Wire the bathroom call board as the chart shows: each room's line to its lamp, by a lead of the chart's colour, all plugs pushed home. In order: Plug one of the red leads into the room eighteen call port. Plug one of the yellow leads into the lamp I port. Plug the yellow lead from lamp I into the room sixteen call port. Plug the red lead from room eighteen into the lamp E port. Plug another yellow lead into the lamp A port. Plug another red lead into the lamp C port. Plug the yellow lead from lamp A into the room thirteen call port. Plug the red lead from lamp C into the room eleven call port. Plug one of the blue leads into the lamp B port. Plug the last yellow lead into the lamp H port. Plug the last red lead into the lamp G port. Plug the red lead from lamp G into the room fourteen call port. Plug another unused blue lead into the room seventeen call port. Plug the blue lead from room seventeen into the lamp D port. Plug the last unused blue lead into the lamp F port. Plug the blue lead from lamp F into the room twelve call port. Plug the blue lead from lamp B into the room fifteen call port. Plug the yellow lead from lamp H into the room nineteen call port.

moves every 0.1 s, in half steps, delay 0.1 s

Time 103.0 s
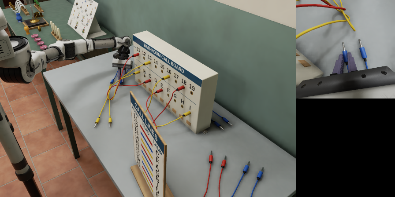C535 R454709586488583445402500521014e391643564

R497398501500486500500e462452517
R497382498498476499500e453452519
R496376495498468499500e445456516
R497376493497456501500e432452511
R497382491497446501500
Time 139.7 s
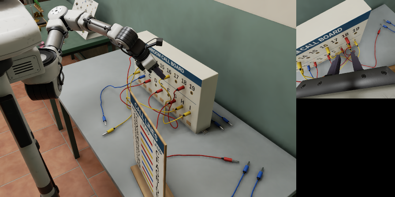C535 R510644495556581517529500404032e404597538

hold
R499498502
hold
hold
hold
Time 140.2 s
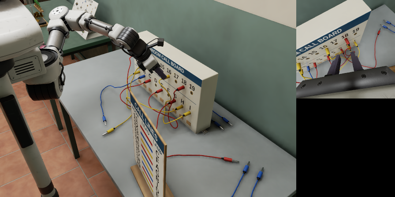C535 R510644495557581517529500404032e404597538

hold
R518502483500506500500
R542504466500512500500
R567512444499518502500e587502493
R580520428499522502500e603502487
R586532416501526503500e613510483
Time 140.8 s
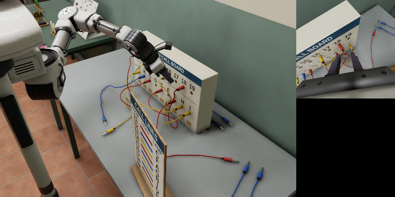C535 R520646487557581512521500402032e414598538

R586542413501526503500e615520476
R586552413499524502500e610530473
R582560415499524502500e603536469
R579568418500524500500e597542464
R576574423500522500500e594548457
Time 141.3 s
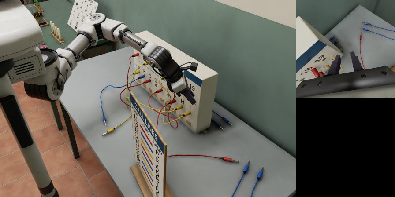C535 R543660464556583498497500400032e447605529

R575580428500520500500e585550456
R575586432499520502500e581556451
R573590438499520502500e572560450
R571594442499518502500e569562445
R568598447502516501500e563560443
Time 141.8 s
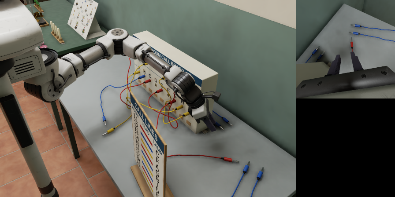C535 R560679449554583490481500402032e464615519

R566598453502514501500e553562444
R556594463500512500500e541556450
R542584473500510500500
R527570485
R518548491
